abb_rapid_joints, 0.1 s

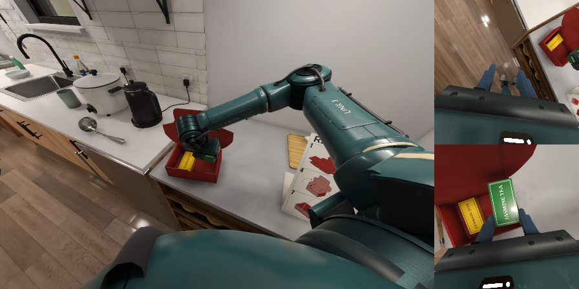R joints 95 29 -110 108 -111 89 -59, 465 -158 1013, 27 -33 -90, -66 -75 8, 50. L joints 148 66 -111 132 -69 90 -117, 343 243 1265, 35 -1 -94, 0 -100 1, 46. Torso joints 503. Base. Head -24 44. Camera 104 -33 1435, 66 -29 -69, -41 -91 0
T_ROB_R: MoveAbsJ [94.5,29.2,-109.7,107.5,-110.8,88.8,-58.7], vmax, fine, tool0;
T_ROB_R: g_MoveTo 49.9;
T_ROB_L: MoveAbsJ [148.4,65.9,-111.1,131.7,-69.3,90.1,-116.7], vmax, fine, tool0;
T_ROB_L: g_MoveTo 46.4;
Set_torso [502.8];
Set_base [0.0,0.0,0.0];
Set_head [-23.9,43.9];

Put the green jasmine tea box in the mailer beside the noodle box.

T_ROB_R: MoveAbsJ [92.6,24.6,-112.5,101.9,-113.4,83.2,-62.1], vmax, fine, tool0;
T_ROB_R: g_MoveTo 47.3;
T_ROB_L: MoveAbsJ [148.8,65.5,-110.6,131.0,-68.5,90.6,-117.0], vmax, fine, tool0;
Set_torso [497.4];
Set_base [0.0,0.1,0.0];
